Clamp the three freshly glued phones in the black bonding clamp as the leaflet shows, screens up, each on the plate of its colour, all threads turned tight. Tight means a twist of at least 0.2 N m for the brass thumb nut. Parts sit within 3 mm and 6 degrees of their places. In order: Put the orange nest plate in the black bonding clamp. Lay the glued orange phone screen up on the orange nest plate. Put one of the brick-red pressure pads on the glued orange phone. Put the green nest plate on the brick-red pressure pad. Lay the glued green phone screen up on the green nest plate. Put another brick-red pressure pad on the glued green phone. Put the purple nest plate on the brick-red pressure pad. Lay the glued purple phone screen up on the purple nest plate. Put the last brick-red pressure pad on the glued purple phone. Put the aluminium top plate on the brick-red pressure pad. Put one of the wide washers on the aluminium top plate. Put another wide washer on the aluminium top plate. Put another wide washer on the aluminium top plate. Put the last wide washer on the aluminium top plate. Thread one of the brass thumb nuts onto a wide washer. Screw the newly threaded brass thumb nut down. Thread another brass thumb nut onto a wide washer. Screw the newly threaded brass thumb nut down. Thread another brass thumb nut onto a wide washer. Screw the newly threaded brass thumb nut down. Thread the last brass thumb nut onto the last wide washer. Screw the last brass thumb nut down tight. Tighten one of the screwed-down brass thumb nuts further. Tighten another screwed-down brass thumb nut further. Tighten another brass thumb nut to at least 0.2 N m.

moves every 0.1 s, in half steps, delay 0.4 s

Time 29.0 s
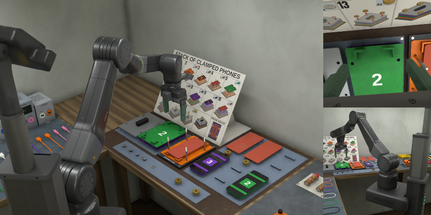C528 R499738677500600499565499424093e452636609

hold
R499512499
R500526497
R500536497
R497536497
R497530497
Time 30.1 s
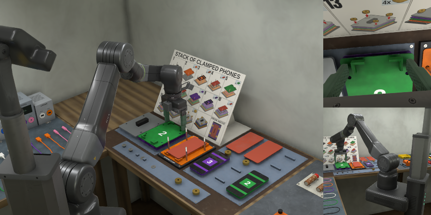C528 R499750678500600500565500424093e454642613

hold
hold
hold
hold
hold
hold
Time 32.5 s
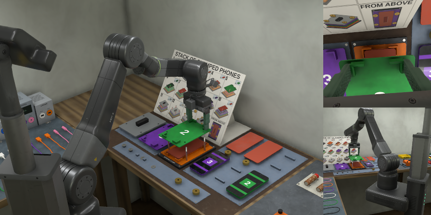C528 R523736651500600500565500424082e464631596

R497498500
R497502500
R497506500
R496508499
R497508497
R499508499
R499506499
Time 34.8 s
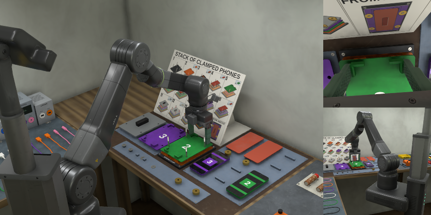C528 R523751651500600500565500424092e468637601

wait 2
R499478499
R499458499
R499438496
R503432489500500500490
R515444469
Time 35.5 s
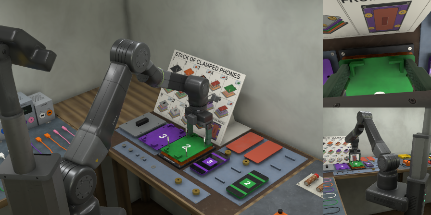C528 R523751651500600500565500424091e468637601

R526466447
R538486424
R544494410
R548498403
R548498403
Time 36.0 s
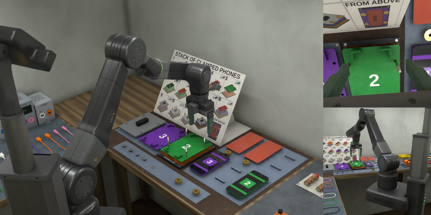C528 R526736645500600500565500424081e466630593

R548498403
R548498403
R548498403
R548498403
R548498403
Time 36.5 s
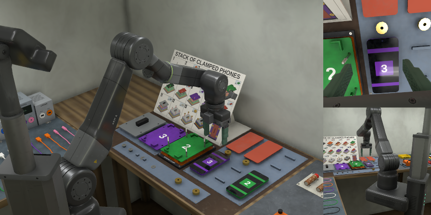C528 R540736620500600500565500424081e473626581

R548498403
R545500409
R539504417
R529522438
R519540462
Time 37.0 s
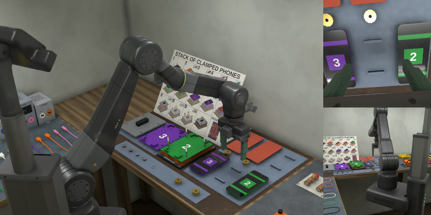C528 R552736597500600500565500424081e479625572

R507544485500500500500
R500534494
R496518499
R497504500
hold
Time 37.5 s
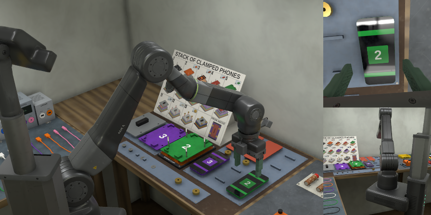C528 R561742580500600500565500424081e487628565

hold
hold
hold
R499498501
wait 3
R496512499
R496528499
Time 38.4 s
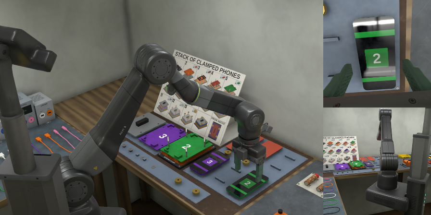C528 R561745580500600500565500424081e489630565

R496536499
R499536499
R499530499
R499522499
R497512500
hold
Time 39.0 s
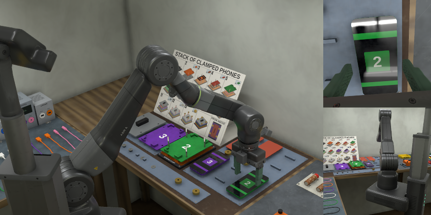C528 R560750580500600500565500424081e491632566

hold
R499496499500500500480
hold
R499498499
hold
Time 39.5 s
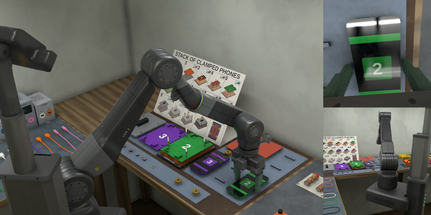C528 R560756580500600500565500424081e493635567

hold
hold
hold
hold
hold
hold
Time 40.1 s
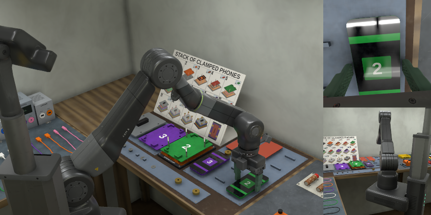C528 R560755580500600500565500424071e493635567

R497482500
R497460500
R499436499
R497422500
R490424510
R480440522
R464464541
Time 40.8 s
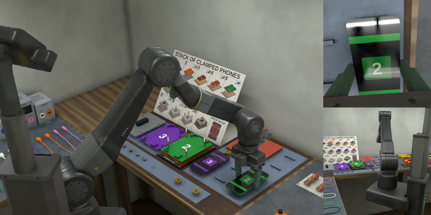C528 R560750580500600500565500424071e491633566

R447484557
R435494571
R433498577
R434498578
R433498577
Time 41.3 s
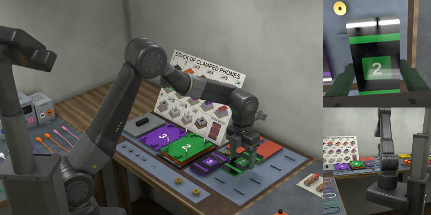C528 R553735588500600500565500424071e480624567

R431498578
R430498577
R431496578
R431496578
R431498575
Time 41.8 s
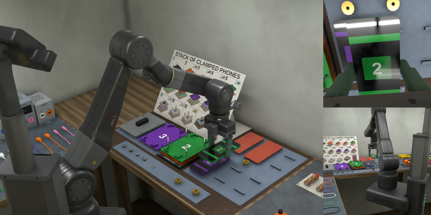C528 R537736607500600500565500424071e472621574

R433498574
R440500567
R450506555
R467524535
R483540517
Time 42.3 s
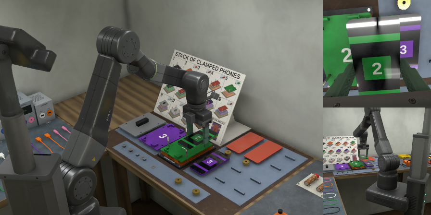C528 R519736628500600500565500424071e462620582

R493542504
R497530500501500499500
R499514499
hold
hold
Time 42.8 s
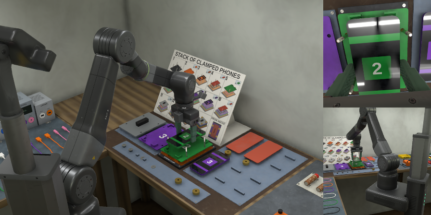C528 R510742639500600500565500424071e458623590

hold
R496512499
R497526500
R499526499
R499518499500500500510
R497510497500500500509
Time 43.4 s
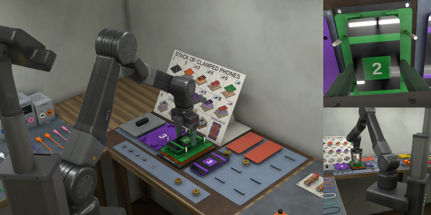C528 R510746639500600500565500424071e459626592

hold
hold
hold
hold
hold
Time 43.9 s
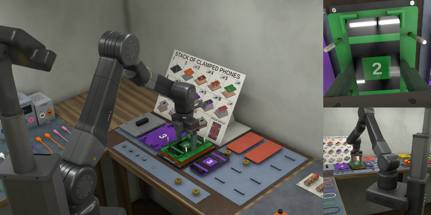C528 R510751639500600500565500424081e461628595

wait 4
R499480499
R499458499
R501438499
R507432496
R530444490
R555466482
R581486477
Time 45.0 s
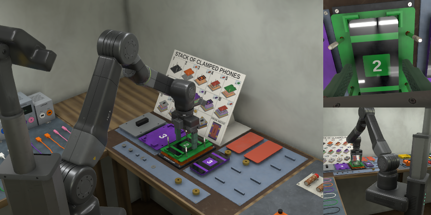C528 R510747639500600500565500424080e459626593

R595494474
R601498472
R602498470
R602498470
R604498472
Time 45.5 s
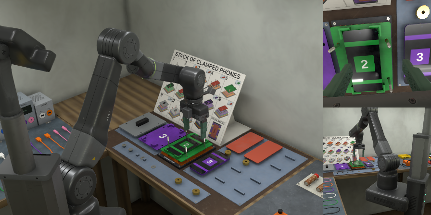C528 R524735636500600500565500424080e466626588

R604500472
R601500472
R594500473
R584506477
R561526482
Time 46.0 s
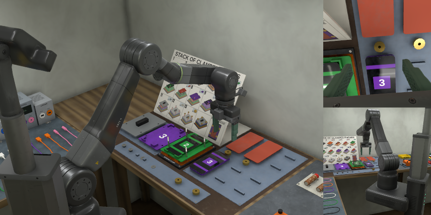C528 R549735630500600500565500424080e479634587

R534542489
R514542495
R503532497
R497518497
R496506499
